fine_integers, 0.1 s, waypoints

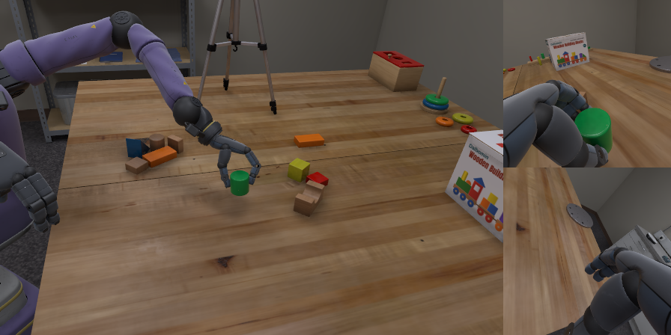R 512 1 225, 0 0 -100, 100 0 0, 83, tips 17 -11 104, 26 92 107, 7 92 107. L 660 408 92, 41 -36 -84, -79 -59 -14, 38, tips 16 -11 106, 26 -64 107, 7 -64 107. Camera 995 -238 603, -36 76 -55, 88 47 6
51157,130,22470,-22207,-22220,50,8260,1666,-1082,10422,2632,9175,10657,718,9175,10657,65963,40819,9160,25585,-13477,8379,3787,1634,-1085,10568,2632,-6435,10678,718,-6430,10677

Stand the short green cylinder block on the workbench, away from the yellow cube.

51165,160,22491,-22208,-22220,25,8260,1666,-1081,10422,2632,9174,10657,718,9174,10657,65980,33314,8955,23654,-15766,7992,2364,2013,-3155,10237,2632,-5168,10337,718,-5717,10502
